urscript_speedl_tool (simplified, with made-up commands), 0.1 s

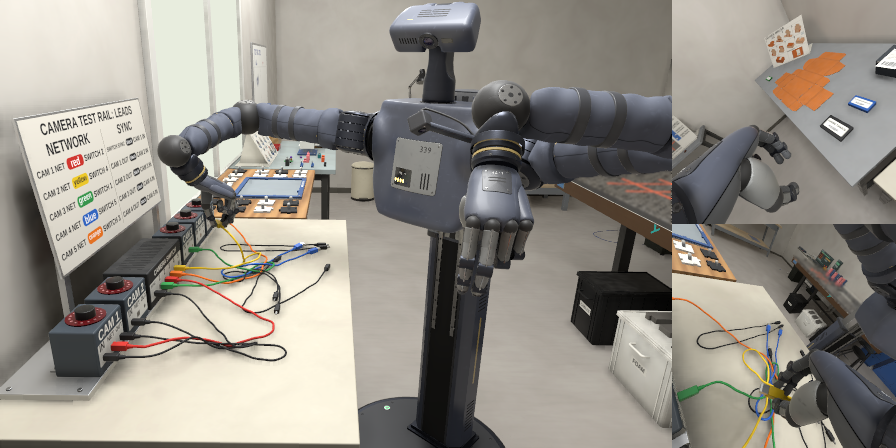R -294 388 1197, -4 100 6, 85 0 53, 10, tips 16 34 125, 24 59 125, 6 59 125, -10 42 59, -21 40 54. L 168 246 557, -7 100 2, 18 0 98, 34, tips 15 -23 124, 24 -71 125, 7 -72 125, -10 -40 66, -22 -39 60. Base. Camera 544, 0 31 95, 100 -1 0

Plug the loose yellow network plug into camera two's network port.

right: speedl(in_tool([0.006, -0.002, -0.001, 0.00, 0.00, 0.00]), a=5)
right: rq_move(255)
right: set_thumb([0.000, 0.000, 0.000])
right: set_index([0.000, 0.000, 0.000])
right: set_middle([0.000, 0.000, 0.000])
right: set_ring([0.000, 0.000, 0.000])
right: set_little([0.000, 0.000, 0.000])
left: speedl(in_tool([0.000, 0.000, 0.000, 0.00, 0.00, 0.00]), a=5)
left: rq_move(166)
left: set_thumb([0.000, 0.000, 0.000])
left: set_index([0.000, 0.000, 0.000])
left: set_middle([0.000, 0.000, 0.000])
left: set_ring([0.000, 0.000, 0.000])
left: set_little([0.000, 0.000, 0.000])
set_base([0.000, 0.000, 0.37])
